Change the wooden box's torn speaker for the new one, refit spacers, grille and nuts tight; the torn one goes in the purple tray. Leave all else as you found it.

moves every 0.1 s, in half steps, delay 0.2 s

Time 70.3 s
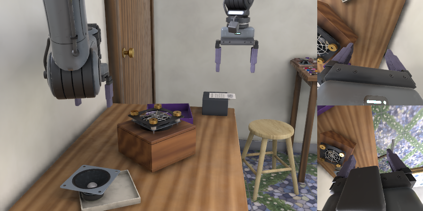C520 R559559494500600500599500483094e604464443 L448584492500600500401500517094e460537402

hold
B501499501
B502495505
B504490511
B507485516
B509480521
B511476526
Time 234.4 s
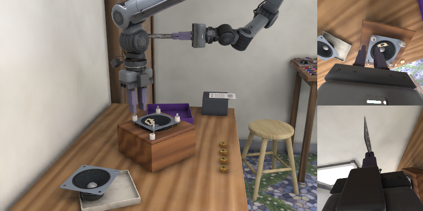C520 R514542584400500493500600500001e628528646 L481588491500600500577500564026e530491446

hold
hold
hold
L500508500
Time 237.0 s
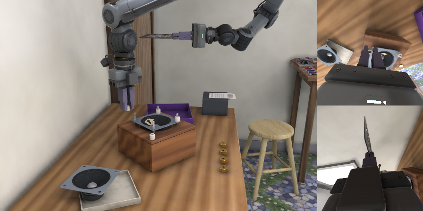C520 R514542584400500493500600500001e628528646 L471590494501600500577499564014e527492458

L494538502
L498524500500500502500
L500516498500500502512
L500508498
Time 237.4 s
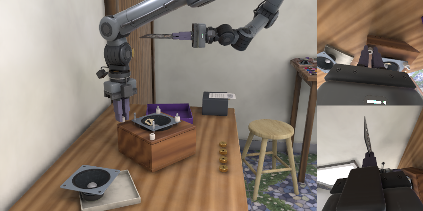C520 R514542584400500493500600500001e628528646 L469599494500600500577500564014e528496466

L500504500
L500502502
hold
hold
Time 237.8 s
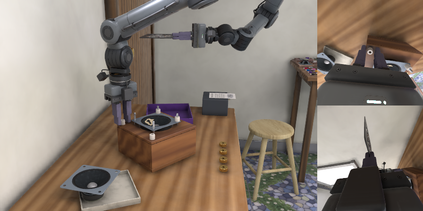C520 R514542583400500493500600500001e628528646 L469600494500600500577500564026e528497466

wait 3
L500492500
L500480500
L498464500
L504450502
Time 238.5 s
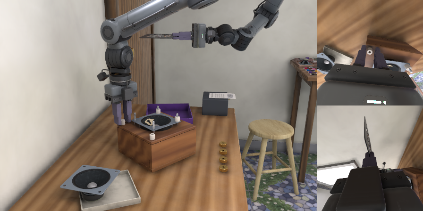C520 R514542584400500493500600500001e628528646 L470599494500600500577500564026e528496464

L531452514
L560462529
L579480540
L585494545
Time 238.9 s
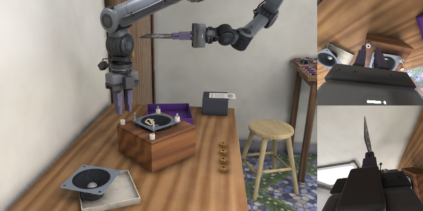C520 R514542583400500493500600500001e628528646 L474589496499600500577501564026e528492454

L583500543
L577502540e501496492
L554506528e496490500
L531510516
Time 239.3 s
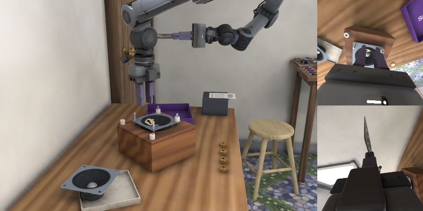C520 R514542584400500493500600500001e628527646 L492588506499600500577501564026e529493448

hold
L504502502
hold
hold
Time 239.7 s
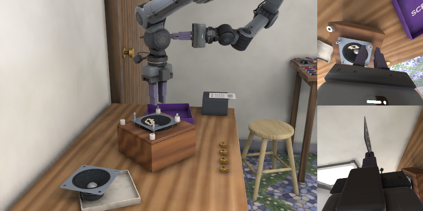C520 R514542583400500493500600500001e628528646 L498589509499600500577501564026e529493449

L500508500
L500516498
L500524498
L498526500
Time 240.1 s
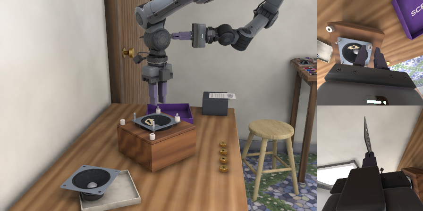C520 R514542583400500493500600500001e628528646 L498590509500600500577500564026e529494449

L498524500
L500518500500500500474
L500510500
L500504500
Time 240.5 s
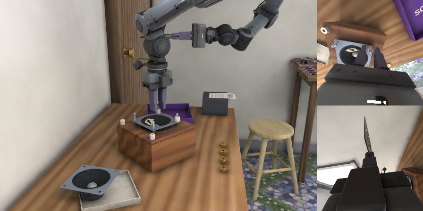C520 R514542584400500493500600500001e628528646 L498596509500600500577500564026e530496450

L500502500
hold
hold
hold
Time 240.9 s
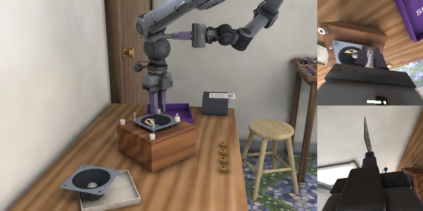C520 R514542583400500493500600500001e628528646 L498597509500600500577500564015e530496451

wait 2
L500490500
L500478500
L498462500
L500454504
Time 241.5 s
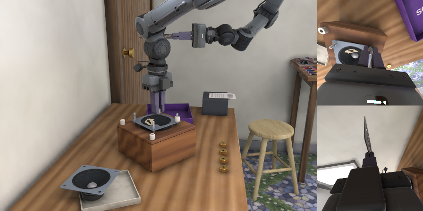C520 R514542584400500493500600500001e628528646 L498595509500600500577500564014e530495450

L502468528
L504494550
L506528551
L504554532
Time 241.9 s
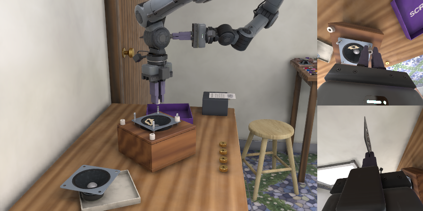C520 R514542583400500493500600500001e628528646 L498588513500600500577500564014e528493453

L503552514
L500534504
L500522500
L500516500500500500512
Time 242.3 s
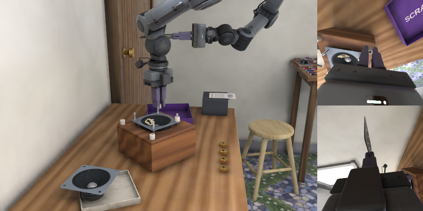C520 R514542583400500493500600500001e628528646 L499597519500600500577500564014e529498460

L500510500
hold
hold
L500500500
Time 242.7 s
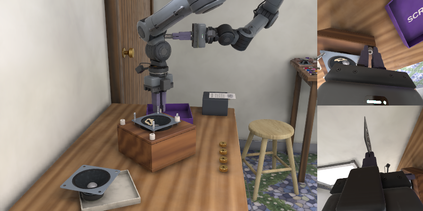C520 R514542584400500493500600500001e628528646 L499600519500600500577500564026e529499461

hold
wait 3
L500492500
L500482500
L498464500
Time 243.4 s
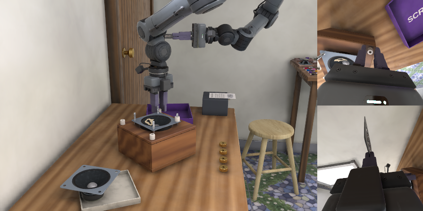C520 R514542584400500493500600500001e628528646 L499600519500600500577500564026e529499460

L502450494
L514450469
L529462442e503468430
L538480423e510466419
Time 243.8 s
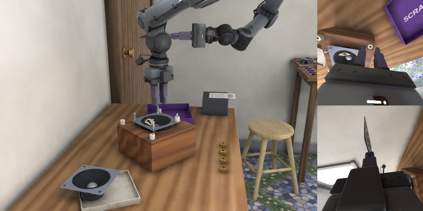C520 R514542584400500493500600500001e628528646 L501590516499600500577500564026e529495454

L543494415e521476415
L543500417e531488414
L540502425
L528506446
